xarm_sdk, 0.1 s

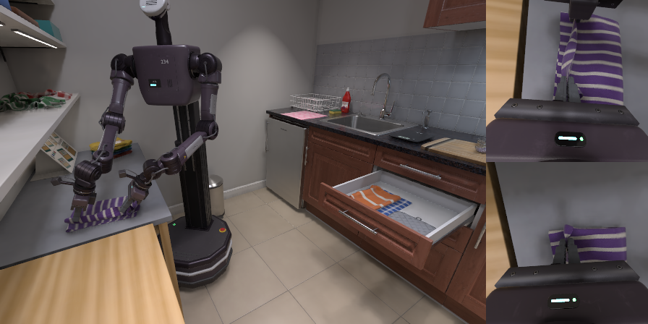R 601 -181 817, 17 -40 -90, -82 -56 10, 4. L 516 -39 817, 31 -59 -75, -82 -56 10, 2. Base. Camera 1211 607 1356, -90 -18 -39, -19 98 -2
right.set_servo_cartesian([601.3, -181.0, 817.1, 173.6, -25.1, -52.8])
right.set_gripper_position(32)
left.set_servo_cartesian([515.9, -39.1, 817.0, 172.4, -40.8, -50.7])
left.set_gripper_position(19)
base.move(0.0, 0.0, 0.0)

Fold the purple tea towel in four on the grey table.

right.set_servo_cartesian([603.7, -179.2, 815.3, 173.6, -25.1, -52.7])
right.set_gripper_position(148)
left.set_servo_cartesian([520.6, -36.3, 815.7, 172.3, -40.8, -50.7])
left.set_gripper_position(97)
base.move(0.0, 0.2, 0.0)
